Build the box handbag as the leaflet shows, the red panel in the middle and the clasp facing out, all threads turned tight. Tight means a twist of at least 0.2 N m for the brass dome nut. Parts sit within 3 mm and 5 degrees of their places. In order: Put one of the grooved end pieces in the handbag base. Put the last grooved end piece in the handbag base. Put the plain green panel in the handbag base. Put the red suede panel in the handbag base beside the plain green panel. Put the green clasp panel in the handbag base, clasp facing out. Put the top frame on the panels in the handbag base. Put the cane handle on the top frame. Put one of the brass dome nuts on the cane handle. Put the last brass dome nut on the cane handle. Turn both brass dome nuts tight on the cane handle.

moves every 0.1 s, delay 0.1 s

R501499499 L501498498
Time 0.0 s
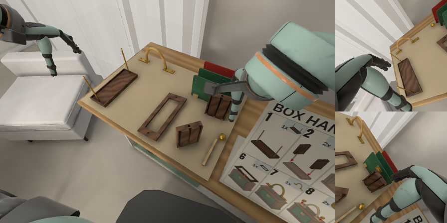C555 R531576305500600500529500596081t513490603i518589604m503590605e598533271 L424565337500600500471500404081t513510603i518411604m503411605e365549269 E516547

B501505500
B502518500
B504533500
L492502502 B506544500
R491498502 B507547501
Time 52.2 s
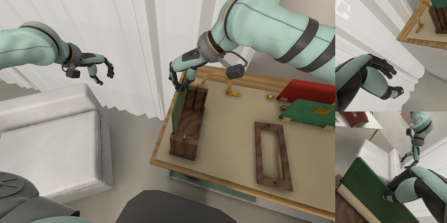C555 R501579321496600501403496522000t513532605i518544606m503544606e587552280 L438592347501600501445501417028t513481605i520440605m506440605e372534278 E516547

R500502498
hold
hold
R501498499t501509497m500497498
hold
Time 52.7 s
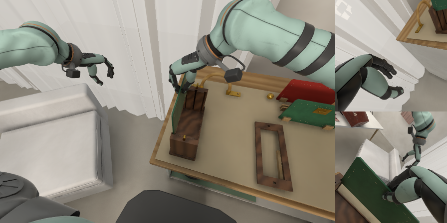C555 R501581321496600501403496522000t513532605i518544606m503544606e587553280 L438592347501600501445501417028t513481605i520440605m505440605e372534278 E516547

hold
R502498499
hold
hold
R502508498499499501500
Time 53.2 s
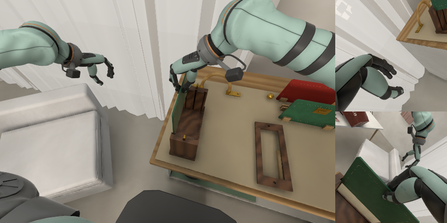C555 R502581321496600501403496522000t513532605i518545606m503544606e587553280 L438592347501600501445501417028t513481605i520440605m506440605e372534278 E516547

R503518498
R503523499500500502500
R502527499
R501531499
R501533499500500500500
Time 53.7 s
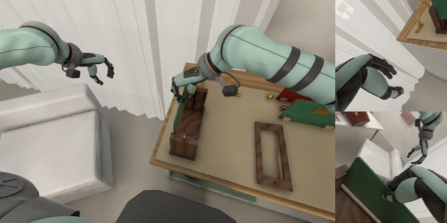C555 R502595321493600500403494521000t513532605i518545606m503544606e588564278 L438592347501600501445501417028t513481605i520440605m505440605e371534278 E516547

R501528498
R501520498
R501514498
R501510498
R501504499
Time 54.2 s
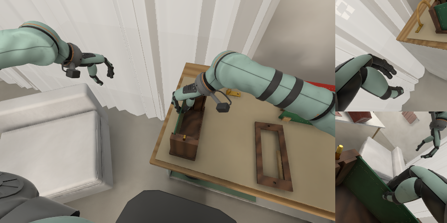C555 R502607321493600500403494521000t513532605i518545606m503544606e588571277 L438592347501600501445501417028t513481605i520440605m506440605e372534278 E516547

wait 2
Rt500506498i500496498m500497499
Rt500502500i500499500m500499500
Rt500499500i500501500m500501500
Rt500499500i500501500m500501500
Rt500498500i500502500m500502500
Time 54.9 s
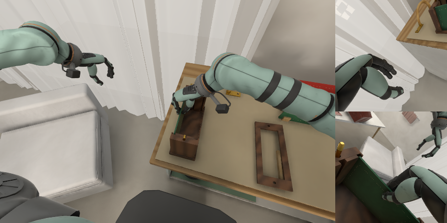C555 R503607321493600500403494521002t513531605i518545606m503545606e588572277 L438592347501600501445501417028t513481605i520440605m505440605e372535278 E516547

Rt500498500i500504500m500503500
Rt500495499i500511500m500507499
Rt500492499i500515499m500509499
Rt500495499
Ri500503499m501503500
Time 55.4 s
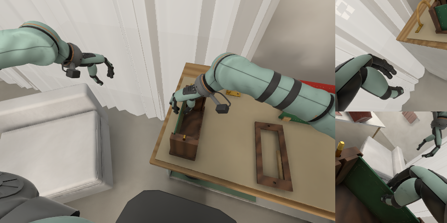C555 R503607321493600500403494521019t513524604i518557606m503554605e588572277 L438592347501600501445501417028t513481605i520440605m505440605e372535278 E516547

R500497498i500498500
R502487499i500496500
R506478500500502500500t499498501i500499500m500502500
R517476502500506500500i500501500
R530479504500511500500t500499500
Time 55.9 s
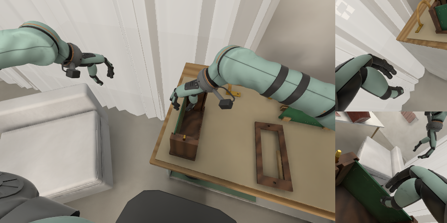C555 R505601321494600500403494524020t513523605i518556606m504556605e589568277 L438592347501600501445501417028t513481605i520440605m506440605e372534278 E516547

R540487506499515500500
R546496508499517499500
R549499509499518499500
R549499509499518499500
R549500509500518499500
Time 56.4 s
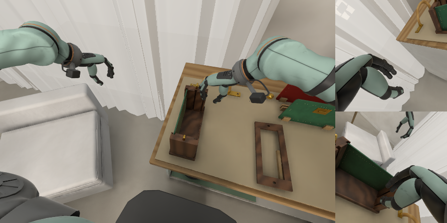C555 R528597326494600500415495552022t513522604i518557606m504557605e603563267 L438592347501600501444501417028t513481605i520440605m506440605e371535278 E516547

R550500509500518499500
R550499509499518499500
R549499509499518499500
R549499509500519499500
R549499509500519499500
